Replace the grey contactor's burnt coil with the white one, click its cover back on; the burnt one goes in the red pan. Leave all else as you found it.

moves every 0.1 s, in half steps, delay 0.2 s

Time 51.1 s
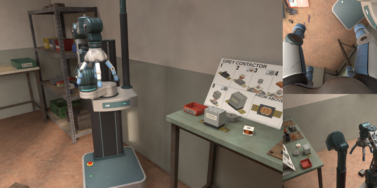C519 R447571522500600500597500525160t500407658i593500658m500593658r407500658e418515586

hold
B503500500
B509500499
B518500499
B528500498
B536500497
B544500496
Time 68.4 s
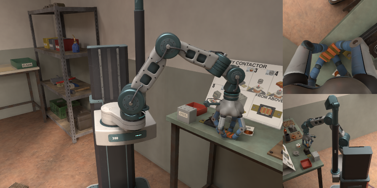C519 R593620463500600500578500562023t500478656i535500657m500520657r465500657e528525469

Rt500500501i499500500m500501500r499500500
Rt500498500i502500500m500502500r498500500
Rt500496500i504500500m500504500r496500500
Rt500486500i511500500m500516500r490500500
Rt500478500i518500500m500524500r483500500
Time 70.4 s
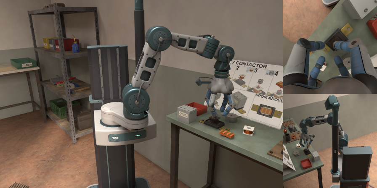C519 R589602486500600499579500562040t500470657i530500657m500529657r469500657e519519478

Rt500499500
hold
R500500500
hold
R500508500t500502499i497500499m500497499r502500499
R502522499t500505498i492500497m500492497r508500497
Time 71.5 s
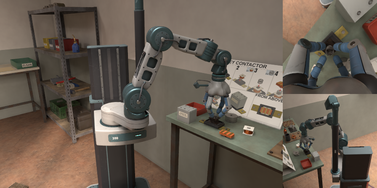C519 R588609489500600500578500562034t500472656i525500656m500525656r474500655e521520479

Ri510500503
Rt500503501i499500502m500499502r501500502
Ri496500500
Rt500505500i495500500m500495500r505500500
Rt500506500i495500500m500494500r506500500
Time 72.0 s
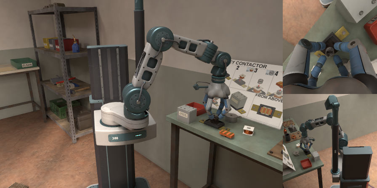C519 R588609489500600500578500562034t500473658i527500658m500526658r473500658e521520479

Rt500505500i495500500m500494500r506500500
Rt500505500i495500500m500494500r505500500
Rt500501500i495500500m500499500r506500500
Rt500503498i496500498m500495497r504500498
Rt500507496i491500495m500489494r510500495
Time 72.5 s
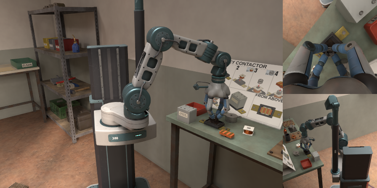C519 R588609489500600500578500562022t500479658i521500658m500520659r479500658e521520479

Rt500511495i485500492m500483492r515500492
R500490500m500483492r516500492
R500470500m500484492r515500492
R510466481500506500500
R531478446500514500500
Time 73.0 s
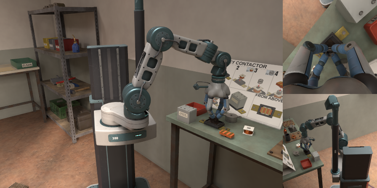C519 R588608489500600500578500562019t500480657i520500657m500519658r481500658e520519479

R547498418500520500500
R552516409500522500500
R552524409500522500500
R554528407499522498500
R550532413499522498500
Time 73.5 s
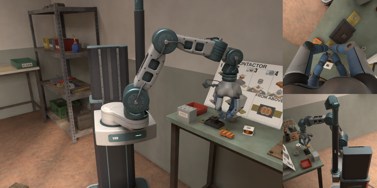C519 R598606472500600500587500550019t500480657i520500657m500519657r481500657e530524473

R545534422499520498500
R538538436499518498500
R526542453499514498500
R516538472499512498500
R508530488499508498500
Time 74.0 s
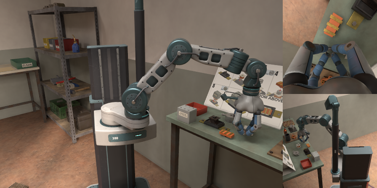C519 R609615451499600500594501533019t500480657i520500657m500519657r481500657e542534465

R505518496
hold
hold
hold
Rt500505498i492500497m500492497r507500497
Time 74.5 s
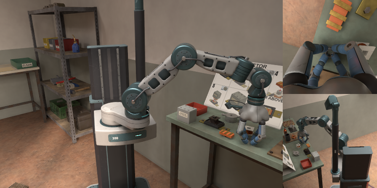C519 R611620448500600500596500529019t500480657i520500657m500519657r481500657e544536464

Rt500501500i501500500m500501500r501500500
Rt500498500i502500500m500502500r498500500
Rt500496500i504500500m500504500r496500500
Rt500489499i510500499m500511499r489500499
Rt500487500i512500500m500513500r487500500
Rt500491500i509500500m500510500r490500500
hold
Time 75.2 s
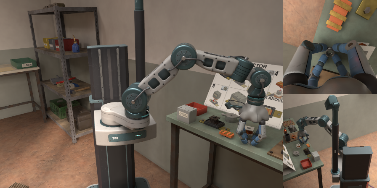C519 R611620448500600500596500529030t500475657i525500657m500524658r476500658e543536464

Rm500501500
hold
R498490501
R497470505500496500500
R485452523500488500500t500498500i502500500m500502500r498500500
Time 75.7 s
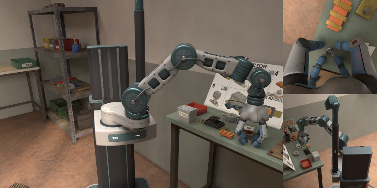C519 R611620448500600500596500529048t500466657i534500657m500534658r466500658e543536464

R471442550500482500500
R457448574500478500500
R448466589500478500500
R443482595501478502500
R443488598501476502500
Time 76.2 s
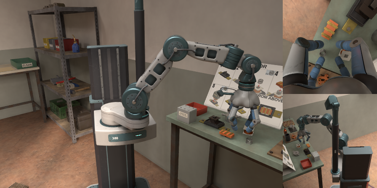C519 R603608463501600499590499544052t500464657i535500657m500535658r465500658e532526471

R446492593501478502500
R451494586501480502500
R460500568501484502500
R474508547501488502500
R486510524
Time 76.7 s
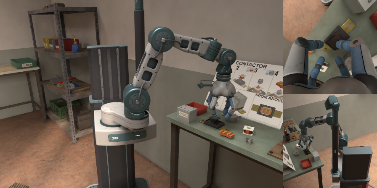C519 R590606486501600500580499560052t500464657i535500657m500536658r465500658e521519478

R496506508501498502500
hold
hold
R497516500
R497532500
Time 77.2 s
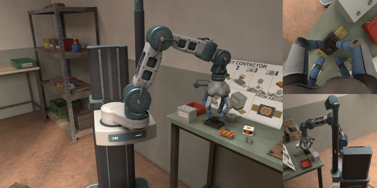C519 R588607489500600500579500562052t500464657i535500657m500536658r465500658e520519479

R500534500
R500526500
R498514501
hold
hold
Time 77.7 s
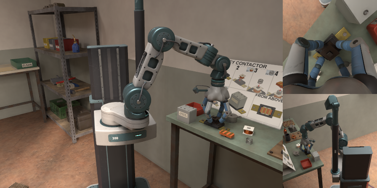C519 R588614489500600500579500562052t500464657i535500657m500536658r464500658e522520479

Rt500505500i495500500m500494500r506500500
R499500498
Rt500505500i495500500m500494500
Rt500505500i495500500m500494500r506500500
Rt500505500i495500500m500494500r505500500
Rt500505500i495500500m500494500r506500500
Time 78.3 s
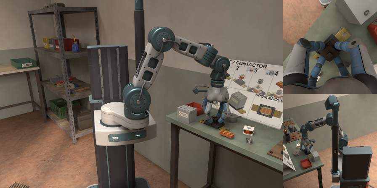C519 R588614489500600500579500562041t500470657i531500657m500530658r470500658e522520479

Rt500501500i495500500m500499500r501500500
Rt500503499i496500499m500495498r505500498
Rt500506497i491500496m500489495r511500495
Rt500509496i487500494m500484493r515500493
R500496500r514500494
R500482500
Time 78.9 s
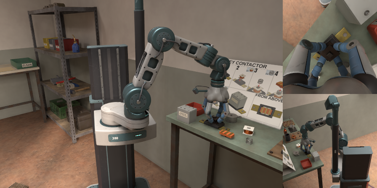C519 R588614489500600500579500562033t500474657i526500658m500526658r474500657e522520479

R500462500
R500436500i487500494r514500494
R500418503498498501500t500509497m500484493r515500494
R495428522498488501500t500509496i486500493
R489454543500476500500
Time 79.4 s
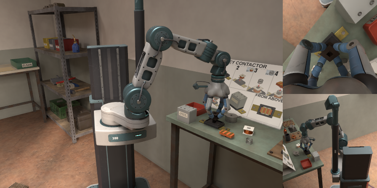C519 R588604489501600500579499562032t500474657i526500657m500525658r475500657e519518479

R484484559500468500500i486500494r515500493
R480506568501466502500
R480520570500466503500
R480524570500466500500
R480522570500466500500
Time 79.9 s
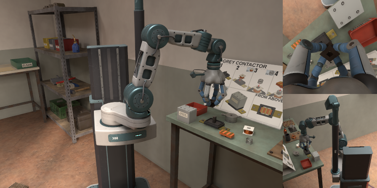C519 R584597503500600500561500579032t500474657i526500657m500525658r475500657e517517484

R478522572500464500500
R481524572500464500500
R480522570500466500500
R481518562501470502500
R485516551503474500500
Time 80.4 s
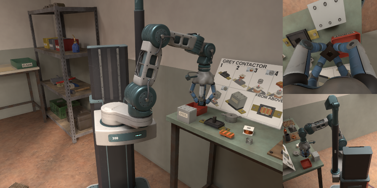C519 R580604522500600499533501595032t500474657i526500657m500525658r475500657e519518491

R489512537502480499500
R492508525500488500500
hold
R500500503
hold
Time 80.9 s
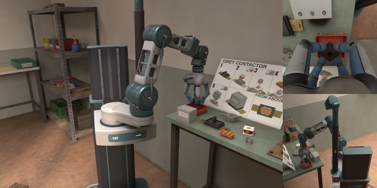C519 R576607533500600500515500599032t500474657i526500657m500525658r475500657e520518495

hold
R500516500502498499500
R501534502
R500542500
R500538500
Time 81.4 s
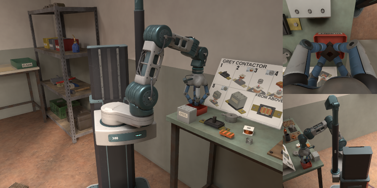C519 R577611533500600500514500599032t500474657i526500657m500525658r475500657e521519495

R497528500
R499518498
R500508500
R500502500
hold
